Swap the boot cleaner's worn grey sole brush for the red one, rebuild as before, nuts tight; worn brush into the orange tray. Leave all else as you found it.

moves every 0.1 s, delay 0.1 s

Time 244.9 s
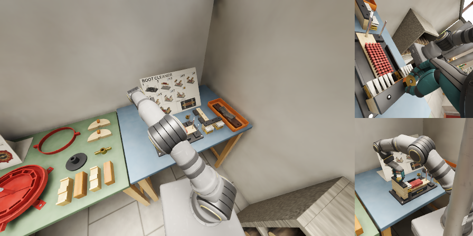C547 R474629346500600501573501432022t510521604i520555605m504555605e494567297

hold
Rt516535484
hold
Rt511522493i498487496m500492497
Rt502504500i500498500m500498500
Rt500499500i500501500m500501500
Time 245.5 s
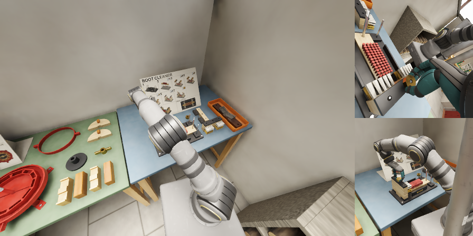C547 R474629346500600501570500429022t509520604i521555606m504555605e494567298

Rt500499500i499502500m500501500
Rt501499500i499502500m500502500
Rt501498500i499502500m500502500
R501500500t503494499i500507499m500507499
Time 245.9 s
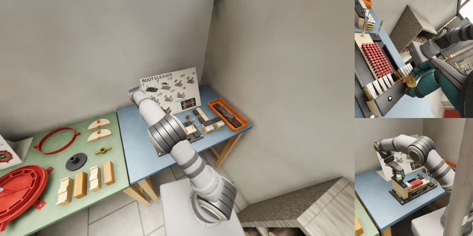C547 R474630346500600501569500428027t508518604i520558606m505557605e494567298

Rt504493500i500508500m500508500
Rt503496500i500505500m501505500
Rt502500500
hold
hold
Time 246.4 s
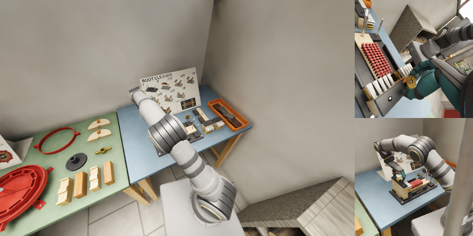C547 R474630346500600501569500428040t512512604i520565606m505565605e494567298

hold
hold
hold
hold
R501501501
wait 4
R501500500500479500500
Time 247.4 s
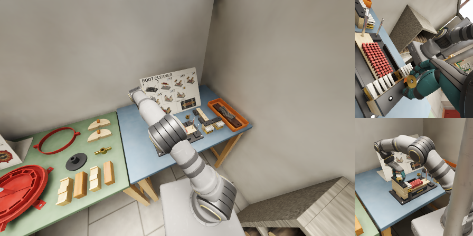C547 R474630346500600501569500428039t512513604i520565606m505565605e494567298

R501500500500458500500
R500500499500440500500
R500499500500432500500
R501499500500429500500
